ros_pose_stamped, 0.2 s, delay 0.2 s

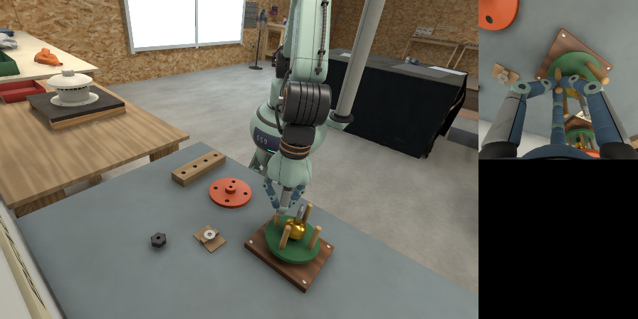R 439 285 914, -1 0 -100, -3 100 0, 6, tips 0 -11 144, 10 5 145, -10 5 145. Base. Camera 846 460 1312, -67 -51 -55, -65 76 9
pose: {position: {x: 0.4386, y: 0.2853, z: 0.9141}, orientation: {x: 0.015, y: -1.000, z: -0.002, w: 0.004}}
gripper: {position: 0.0057}
thumb: {thumb_x: 0.0000, thumb_y: -0.0105, thumb_z: 0.1444}
index: {index_x: 0.0096, index_y: 0.0053, index_z: 0.1449}
middle: {middle_x: -0.0099, middle_y: 0.0050, middle_z: 0.1450}
base: {forward: 0.0000, left: 0.0000, turn_left: 0.000}

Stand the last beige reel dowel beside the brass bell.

pose: {position: {x: 0.4386, y: 0.2853, z: 0.9125}, orientation: {x: 0.015, y: -1.000, z: -0.002, w: 0.004}}
gripper: {position: 0.0000}
thumb: {thumb_x: 0.0000, thumb_y: -0.0082, thumb_z: 0.1430}
index: {index_x: 0.0062, index_y: 0.0037, index_z: 0.1429}
middle: {middle_x: -0.0064, middle_y: 0.0029, middle_z: 0.1431}
base: {forward: -0.0002, left: -0.0001, turn_left: 0.000}
